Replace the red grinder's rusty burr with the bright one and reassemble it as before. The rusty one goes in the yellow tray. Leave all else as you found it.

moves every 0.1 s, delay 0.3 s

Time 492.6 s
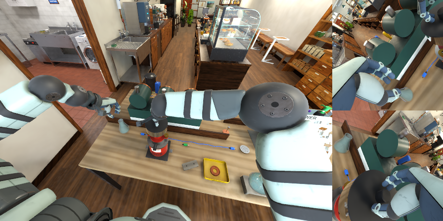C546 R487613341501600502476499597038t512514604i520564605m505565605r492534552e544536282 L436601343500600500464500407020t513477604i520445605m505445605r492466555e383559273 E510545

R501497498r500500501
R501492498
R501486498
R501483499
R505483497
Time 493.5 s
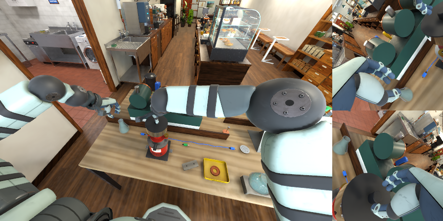C546 R488606340501600502476498597038t513513604i520564605m505565605r492534555e546533280 L436601343500600500464500407020t513477604i520445605m505445605r492466555e383559273 E510545

R555497481499508501500e544494489
R555498481499508500500e543496488
R554498482499508500500
R551498483499508500500
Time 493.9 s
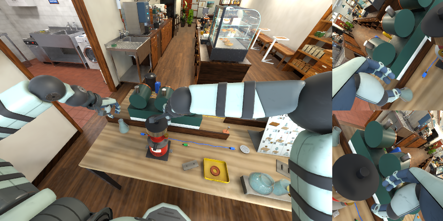C546 R505603334501600502486498599038t513513604i520564605m505565605r492534555e558527276 L436601343500600500464500407020t513477604i520445605m505445605r492466555e383559273 E510545

R546498484500507500500
R536499487500506500500
R525499491500504500500
R513499495499502500500
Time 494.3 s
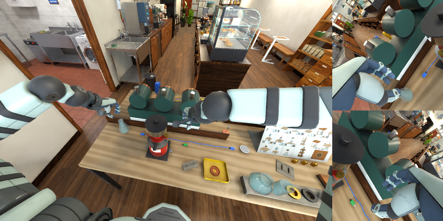C546 R526603327500600500497500600038t513513604i520564605m505565605r492534555e575526269 L436601343500600500464500407020t513477604i520445605m505445605r492466555e382559273 E510545

R505499497
hold
hold
hold
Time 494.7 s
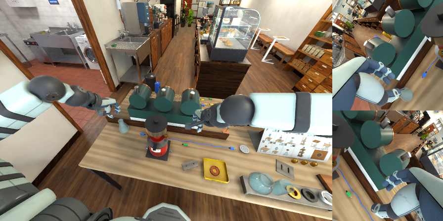C546 R535603324500600500502500600038t513513604i520564605m505565605r492534555e583526264 L436601343500600500464500407020t513477604i520445605m505445605r492466555e382559273 E510545

hold
hold
R501500499
hold
hold
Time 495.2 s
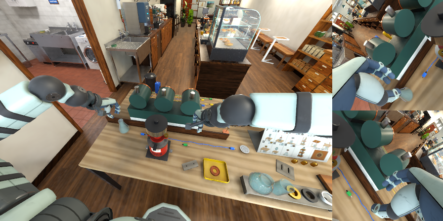C546 R535603324500600500502500600038t513513604i520564605m505565605r492534555e583525263 L436601343500600500464500407020t513477604i520445605m505445605r492466555e382559273 E510545

hold
hold
hold
hold
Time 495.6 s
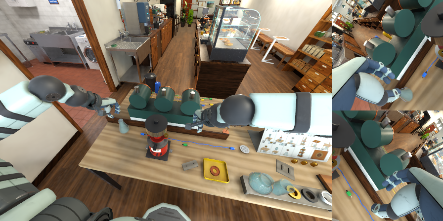C546 R535603324500600500502500600038t513513604i520564605m505565605r492534555e583526264 L436601343500600500464500407020t513477604i520445605m505445605r492466555e382559273 E510545

hold
hold
hold
hold
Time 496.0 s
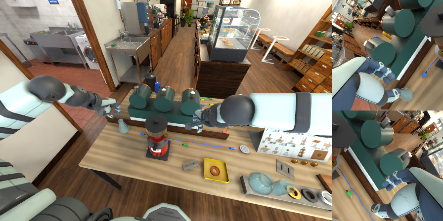C546 R535603324500600500502500600038t513513604i520564605m505565605r492534555e583526264 L436601343500600500464500407020t513477604i520445605m505445605r492466555e382559273 E510545

done
